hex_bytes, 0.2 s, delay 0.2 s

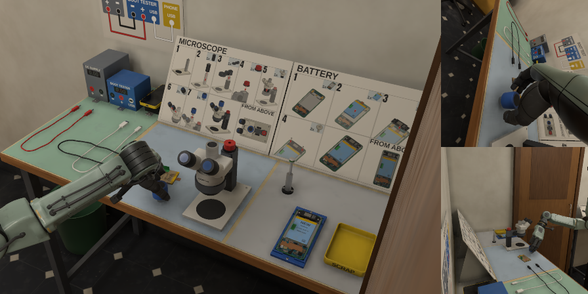R -157 815 926, 40 89 24, -51 -1 86, 59, tips 19 17 148, 31 95 150, 8 95 150, -13 48 80. Base. Camera 863, 1 59 81, 100 -1 0

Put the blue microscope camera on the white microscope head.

8008008008008008008647FE8448008007CA8008017CC801800800800800800800
